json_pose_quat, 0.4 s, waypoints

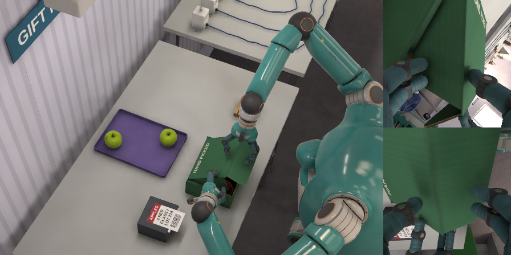R 377 9 200, 2 25 -97, -100 2 -1, 57, tips 0 -38 145, 12 36 146, -12 37 147. L 416 104 146, 4 -84 -55, 50 -46 73, 46, tips 0 32 146, 12 -31 147, -12 -31 146. Base. Camera 215 1061 1763, 18 -57 -80, -94 -35 4
{"right": {"position": [0.377, 0.009, 0.200], "rotation": [0.096, -0.693, 0.709, 0.084], "gripper": 0.057, "thumb": [0.000, -0.038, 0.145], "index": [0.012, 0.036, 0.146], "middle": [-0.012, 0.037, 0.147]}, "left": {"position": [0.416, 0.104, 0.146], "rotation": [0.463, 0.847, 0.238, -0.109], "gripper": 0.046, "thumb": [0.000, 0.032, 0.146], "index": [0.012, -0.031, 0.147], "middle": [-0.012, -0.031, 0.146]}, "base": [0.000, 0.000, 0.000]}

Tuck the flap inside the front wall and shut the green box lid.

{"right": {"position": [0.377, 0.018, 0.177], "rotation": [0.099, -0.693, 0.709, 0.086], "gripper": 0.058, "thumb": [0.000, -0.038, 0.146], "index": [0.012, 0.037, 0.146]}, "left": {"position": [0.415, 0.103, 0.146], "gripper": 0.044, "thumb": [0.000, 0.030, 0.146], "middle": [-0.012, -0.031, 0.147]}}
